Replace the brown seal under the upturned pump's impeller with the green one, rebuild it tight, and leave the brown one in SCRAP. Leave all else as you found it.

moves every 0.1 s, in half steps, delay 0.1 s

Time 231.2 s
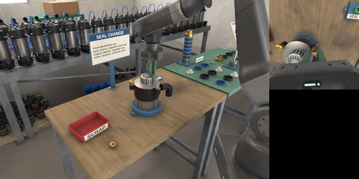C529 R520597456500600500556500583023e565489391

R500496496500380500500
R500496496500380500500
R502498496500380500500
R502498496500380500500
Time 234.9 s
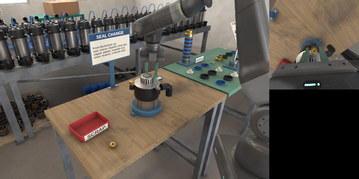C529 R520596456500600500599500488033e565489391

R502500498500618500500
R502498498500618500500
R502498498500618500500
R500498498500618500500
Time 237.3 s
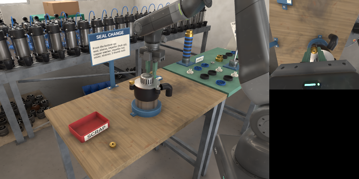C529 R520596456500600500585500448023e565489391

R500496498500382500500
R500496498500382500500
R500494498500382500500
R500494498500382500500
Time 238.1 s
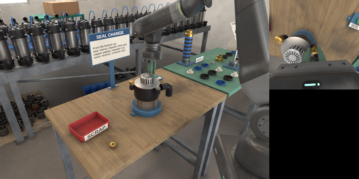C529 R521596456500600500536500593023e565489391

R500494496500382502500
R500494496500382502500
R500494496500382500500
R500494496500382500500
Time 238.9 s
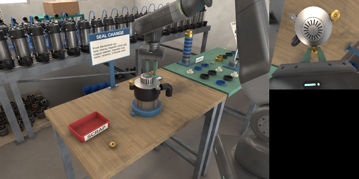C529 R520596456500600500402500520023e565489391

R500498496498416502500
R500498496498464500500
R500498496500492500500
hold
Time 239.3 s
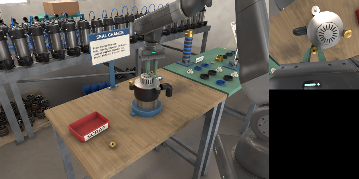C529 R520596456500600500404500471023e566489391

hold
R502484496500504500500
R500466494500506500500
R496446484500516500500
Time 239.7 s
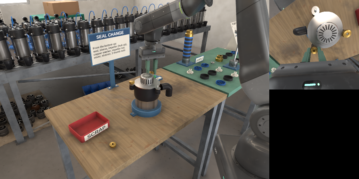C529 R520594456500600500404500472023e566488390

R488434472500530500500
R477442446500542500500
R465464417498548500500
R456490399498552500500
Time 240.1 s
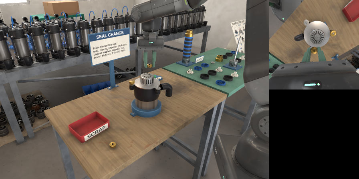C529 R516582447500600500400500496023e570485384

R452510391500554500500
R452528389500556500500
R454538391500558500500
R456550395498558502500
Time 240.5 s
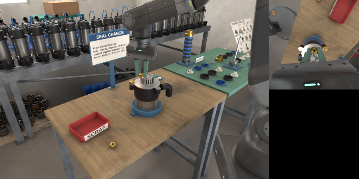C529 R506585424500600500407500536023e570483374

R458560399498558502500
R460568405500558500500
R461576411500558500500
R465586419500558502500
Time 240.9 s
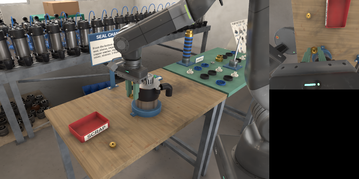C529 R497599403501600501430500571023e563484368

R471594428498556502500
R477598442498554500500
R483598456500552500500
R490582472500538502500
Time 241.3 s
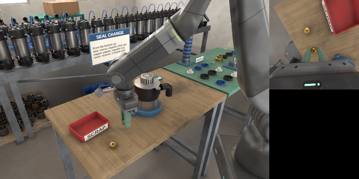C529 R491619389501600500464500593023e549491365

R498562488500522502500
R500540498
R500526500
R502514500
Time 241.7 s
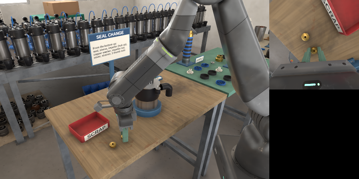C529 R490632387500600500478500598023e539497364

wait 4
R502500502
hold
hold
R502500500500502500513
hold
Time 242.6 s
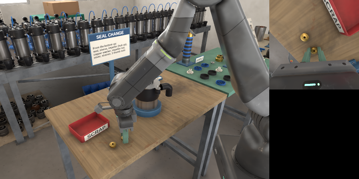C529 R490633387500600500478500597023e538498364

R502500500500500500500
hold
hold
R502484500500508500500
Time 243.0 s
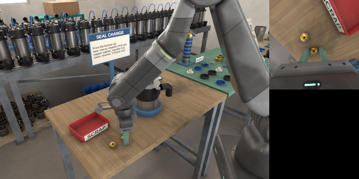C529 R490633387500600500478500598036e537498364

R502464502500518500500
R502444510500548500500
R504434522500582500500
R505430532500600500500
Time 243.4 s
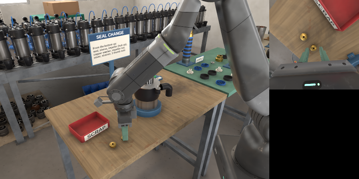C529 R490627388500600500496500600036e542495364

R509432540500606500500
R509434548500608500500
R509438552500608500500
R509442554500606500500
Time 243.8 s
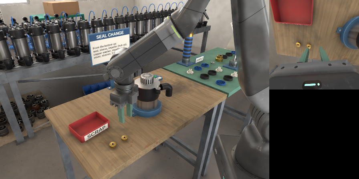C529 R491612396500600500566500575036e552490367

R511446556500606500500
R511446560500606500500
R511450562500606500500
R511452562500606500500
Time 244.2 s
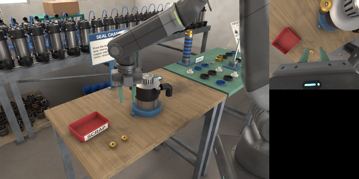C529 R493600409500600500600500506036e558487371

R511456564500608498500
R511460568500608498500
R513468570502606500500
R513482568502600500500
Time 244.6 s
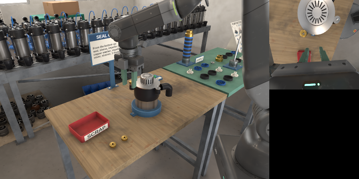C529 R495591423500600499574499432036e560487375

R511498562500594500500
R509520544500578500500
R506536524502558500500
R502538508502534500500
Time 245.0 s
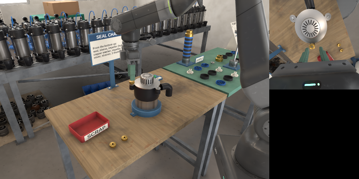C529 R497591436500600499515499401036e559489382

R502530500500514500500
R502516496
hold
hold
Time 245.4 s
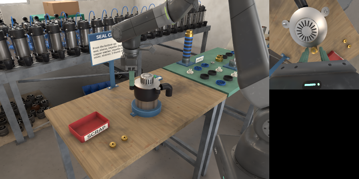C529 R497597437500600499499499400036e556491384

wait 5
R502498498500500500464
hold
hold
hold
hold
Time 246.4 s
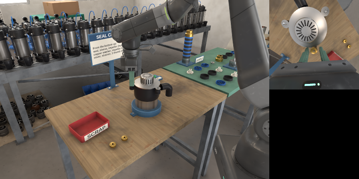C529 R497597437500600500499500400028e556491384

R502498496
R502498496500486500500
R502498496500442500500
R502498496500402500500
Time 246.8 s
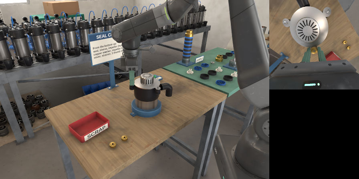C529 R497597437500600500508500400023e556491384

R502498496500384502500
R502498496500380502500
R502498496500380500500
R502498496500382500500
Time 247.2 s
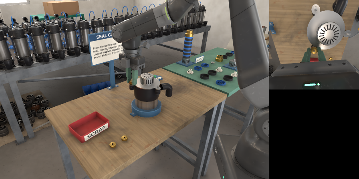C529 R497597437500600500580500440023e556491384

R502498496500382500500
R502498496500380500500
R502498496500380500500
R502498496500382500500
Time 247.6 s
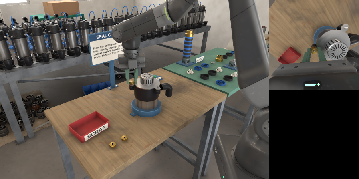C529 R497597437500600500598500522023e556491384

R502498496500382500500
R502498496500380500500
R502498496500380500500
R502498496500382500500
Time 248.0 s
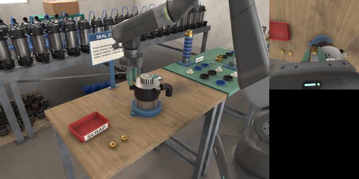C529 R497597437500600500546500589023e556491383

R502498496500382500500
R502498496500380500500
R502498496500380500500
R502498496500382500500
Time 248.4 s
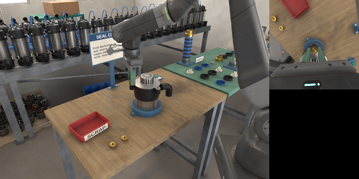C529 R497597437500600500461500592023e556491383

R502498496500382500500
R502498496500380500500
R502498496500380500500
R502498496500382500500
